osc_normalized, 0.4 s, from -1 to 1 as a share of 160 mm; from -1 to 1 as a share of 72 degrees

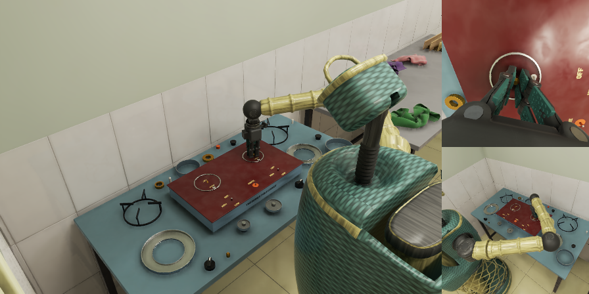R 740 -226 99, 0 0 -100, -95 31 0, 11. Base. Camera -328 695 1080, 68 -47 -56, -60 -80 -6

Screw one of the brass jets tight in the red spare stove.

[0.002, 0.005, -0.001, 0.001, 0.000, -0.003, 0.88, 0.000, 0.000, 0.000]
